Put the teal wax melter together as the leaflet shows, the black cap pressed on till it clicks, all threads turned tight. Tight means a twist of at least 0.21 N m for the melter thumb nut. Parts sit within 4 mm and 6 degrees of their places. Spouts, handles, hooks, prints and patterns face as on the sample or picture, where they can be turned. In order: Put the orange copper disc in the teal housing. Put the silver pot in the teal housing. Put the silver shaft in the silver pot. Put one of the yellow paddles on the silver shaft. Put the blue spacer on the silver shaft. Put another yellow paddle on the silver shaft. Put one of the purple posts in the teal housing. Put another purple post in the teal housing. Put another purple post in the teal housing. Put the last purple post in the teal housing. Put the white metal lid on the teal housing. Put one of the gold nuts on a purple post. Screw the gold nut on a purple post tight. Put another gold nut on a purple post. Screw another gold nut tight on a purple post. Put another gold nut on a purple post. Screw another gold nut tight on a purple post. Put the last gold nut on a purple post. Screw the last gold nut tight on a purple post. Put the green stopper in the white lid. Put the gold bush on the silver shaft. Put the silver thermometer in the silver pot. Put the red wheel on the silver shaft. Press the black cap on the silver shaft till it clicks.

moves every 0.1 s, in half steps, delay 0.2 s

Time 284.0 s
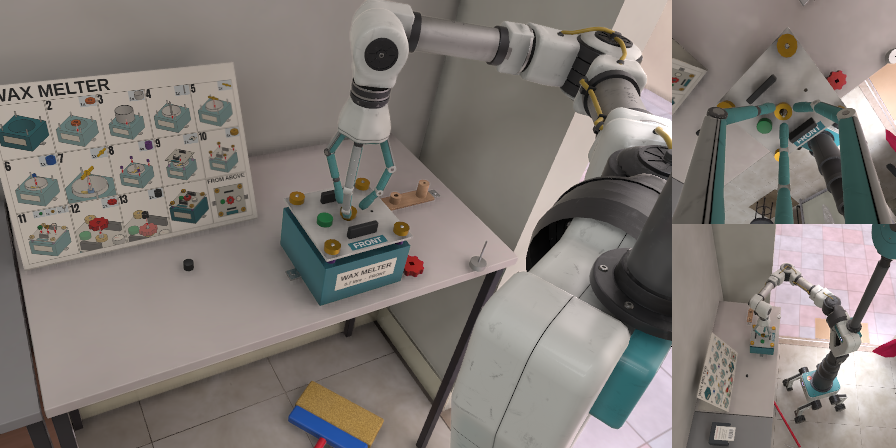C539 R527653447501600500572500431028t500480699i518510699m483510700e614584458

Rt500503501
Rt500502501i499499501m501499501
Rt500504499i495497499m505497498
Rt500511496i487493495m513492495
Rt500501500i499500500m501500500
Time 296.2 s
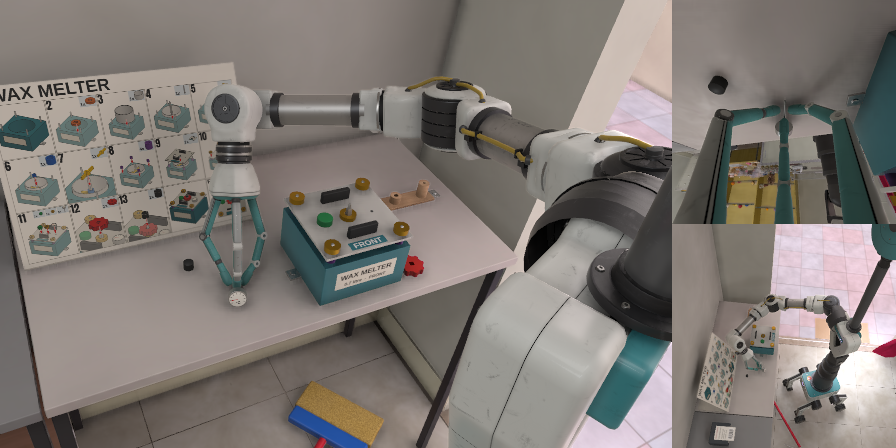C539 R481684425510586450593475475014t500487699i512507700m489507700e562608452

R500482497509504499500
R501468494519510499500t500497500i502501500m497501500
R501460492530516498500t500491500i507504500m493504500e515454517
R503464490538520497500t500487500i511507500m488507500
R502468489542524497500t500488500i511506500m489506500
R501470487542526497500m493504500
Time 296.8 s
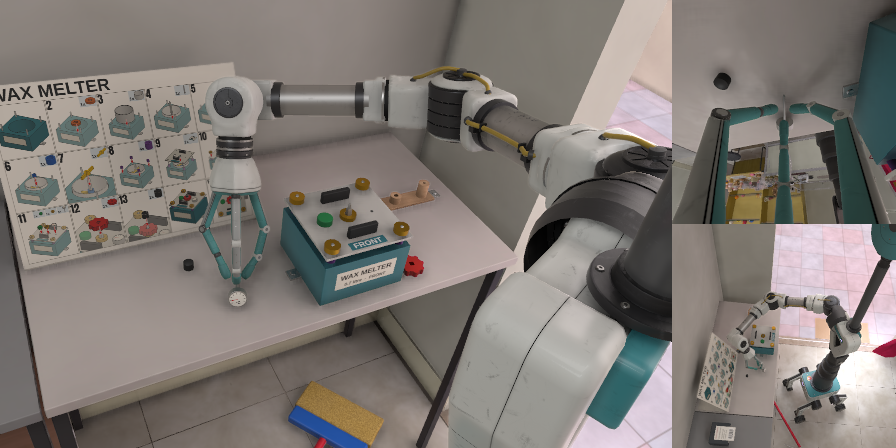C539 R481680425508591460591477466025t500480699i516509700m484509700e563605453

R502472486543526498500
R502474482543526501500
R502480476544526503500
R503484470542526504500
R504490468542526507500
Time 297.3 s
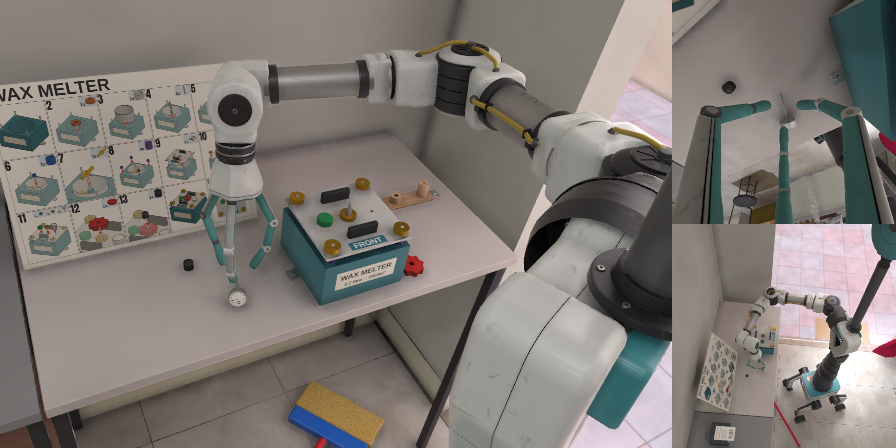C539 R481675425504599488583490445045t500471699i525514700m475515700e564594455

R503492466542526507500
R503496463541528510500
R504496465541528510500
R504498465541526512500
R504498465542526514500
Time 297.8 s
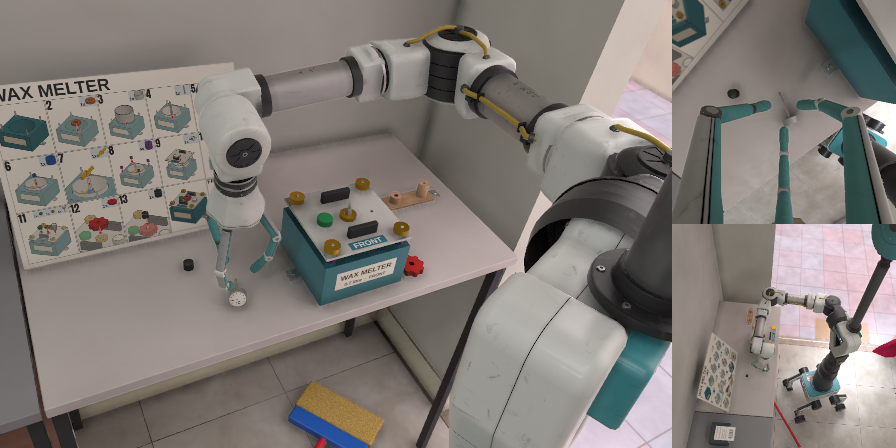C539 R481674420500598518571513431045t500471699i525514700m475515700e557588454

R504500465542524517500
R504500465542524517500
R504502465540524518500
R503502463541524520500e416490445
R504506465540522521500e409476432
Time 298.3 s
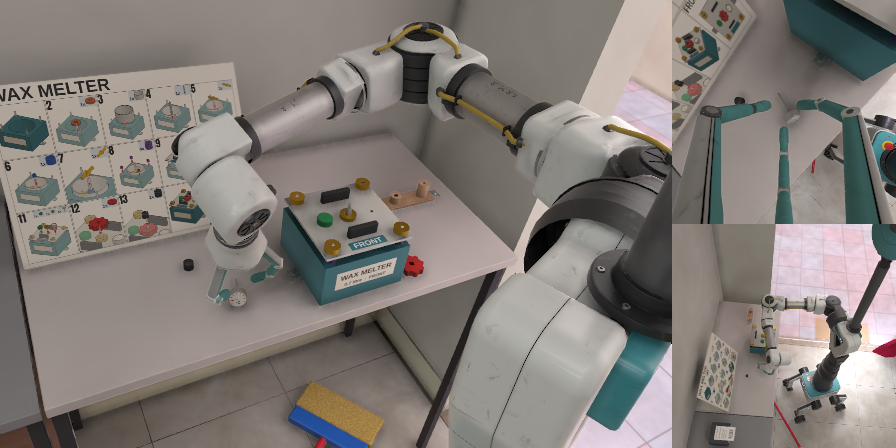C539 R482674416496588547555541427045t500471699i525514700m475515700e543586447

R503506466541520522500e401462418
R504508468539520524500e403464407
R504510468540518525500e402468395
R505512469540518525500e406476387
R505516472540516528500e412492378
